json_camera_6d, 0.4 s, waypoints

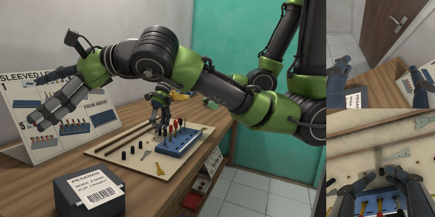R -15 76 916, -3 96 27, 59 -20 79, 20, tips 0 -19 145, 12 18 147, -12 18 146. L -233 -21 432, -86 50 -6, -38 -56 74, 126, tips 0 75 145, 12 -74 147, -12 -74 147. Base. Camera 364, 4 -96 -27
{"right": {"position": [-0.015, 0.076, 0.916], "rotation": [-0.810, -0.184, 0.556, 0.585, -0.199, 0.786], "gripper": 0.020, "thumb": [0.000, -0.019, 0.145], "index": [0.012, 0.018, 0.147], "middle": [-0.012, 0.018, 0.146]}, "left": {"position": [-0.233, -0.021, 0.432], "rotation": [-0.341, -0.661, -0.668, -0.375, -0.556, 0.742], "gripper": 0.126, "thumb": [0.000, 0.075, 0.145], "index": [0.012, -0.074, 0.147], "middle": [-0.012, -0.074, 0.147]}, "base": [0.000, 0.000, 0.000]}

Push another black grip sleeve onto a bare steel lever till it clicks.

{"right": {"position": [-0.015, 0.085, 0.918], "rotation": [-0.810, -0.186, 0.556, 0.585, -0.198, 0.786], "gripper": 0.020, "thumb": [0.000, -0.020, 0.146], "index": [0.012, 0.019, 0.147], "middle": [-0.012, 0.018, 0.146]}, "left": {"position": [-0.233, -0.021, 0.432], "rotation": [-0.342, -0.661, -0.668, -0.376, -0.555, 0.742], "gripper": 0.126, "thumb": [0.000, 0.075, 0.145], "index": [0.012, -0.074, 0.147], "middle": [-0.012, -0.074, 0.147]}, "base": [0.000, 0.000, 0.000]}
